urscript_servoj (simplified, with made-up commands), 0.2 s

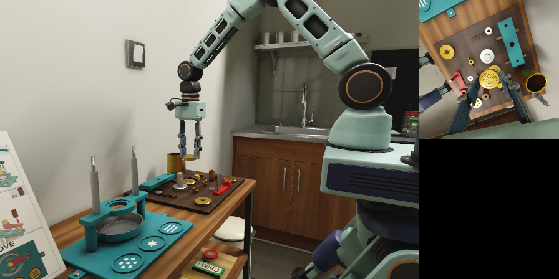R joints 4 35 1 99 0 46 -87, 543 -32 141, 1 0 -100, 99 -11 1, 50. Torso joints 350. Base. Camera 78 727 339, 45 -88 -17, -89 -46 1
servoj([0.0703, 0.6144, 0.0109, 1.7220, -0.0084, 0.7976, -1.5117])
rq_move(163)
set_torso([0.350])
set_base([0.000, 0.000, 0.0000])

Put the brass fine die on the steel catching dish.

servoj([-0.0136, 0.5584, 0.0212, 1.7380, -0.0135, 0.8432, -1.4151])
rq_move(179)
